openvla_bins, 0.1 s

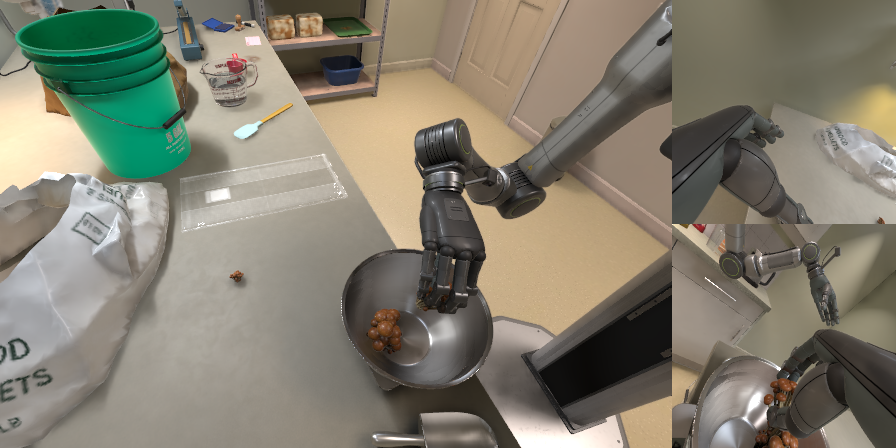R 178 113 535, -14 90 41, 9 42 -90, 39, tips 18 27 148, 25 82 150, 5 87 149, -15 78 145, -33 81 130. L 116 269 179, -57 -10 82, 76 -45 48, 114, tips 18 13 147, 25 -124 148, 5 -124 149, -15 -125 145, -33 -123 122. Camera 652, 4 -67 -74

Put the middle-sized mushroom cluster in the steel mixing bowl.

129 139 136 128 128 128 56 128 128 128 128 128 128 128 128 128 128 128 128 128 128 128 128 128 128 128 128 128 255 128 128 128 128 128 128 128 128 128 128 128 128 128 128 128
